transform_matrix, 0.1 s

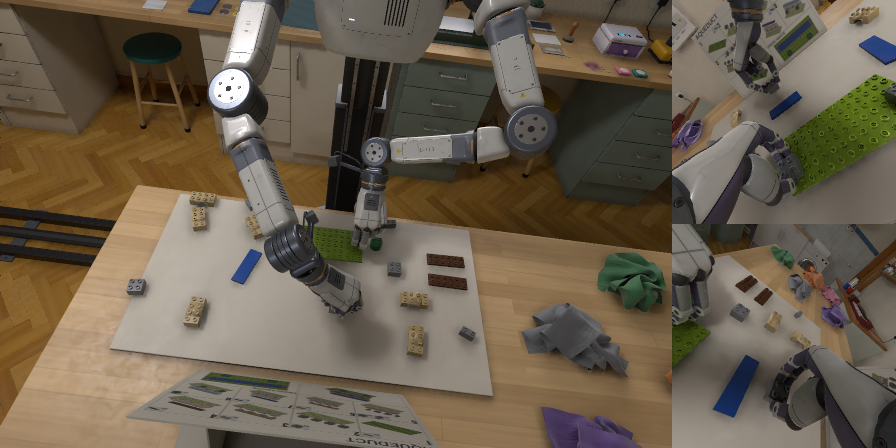R 620 -8 61, 0 0 -100, 8 100 0, 26, tips 15 25 124, 23 65 125, 6 65 125, -10 41 58, -21 40 53. L 411 28 36, 1 -1 -100, -100 -2 -1, 26, tips 14 -24 124, 24 -65 125, 6 -65 125, -10 -43 56, -22 -42 51. Base. Camera 1040 -44 851, -63 1 -78, -9 99 9
right matrix: -0.997 0.079 0.003 0.620 0.079 0.997 -0.002 -0.008 -0.003 -0.002 -1.000 0.061; gripper: 0.026; thumb: 0.015 0.025 0.124; index: 0.023 0.065 0.125; middle: 0.006 0.065 0.125; ring: -0.010 0.041 0.058; little: -0.021 0.040 0.053
left matrix: 0.020 -1.000 0.006 0.411 -1.000 -0.020 -0.011 0.028 0.011 -0.005 -1.000 0.036; gripper: 0.026; thumb: 0.014 -0.024 0.124; index: 0.024 -0.065 0.125; middle: 0.006 -0.065 0.125; ring: -0.010 -0.043 0.056; little: -0.022 -0.042 0.051
base: 0.000 0.000 0.000

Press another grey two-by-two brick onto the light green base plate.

right matrix: -0.997 0.080 0.002 0.620 0.080 0.997 -0.002 -0.008 -0.002 -0.001 -1.000 0.060; gripper: 0.011; thumb: 0.018 0.054 0.114; index: 0.021 0.050 0.120; middle: 0.005 0.051 0.119; ring: -0.010 0.042 0.057; little: -0.021 0.041 0.052
left matrix: 0.019 -1.000 0.005 0.411 -1.000 -0.019 -0.010 0.028 0.010 -0.004 -1.000 0.035; gripper: 0.011; thumb: 0.018 -0.053 0.115; index: 0.022 -0.050 0.121; middle: 0.005 -0.053 0.120; little: -0.021 -0.041 0.052
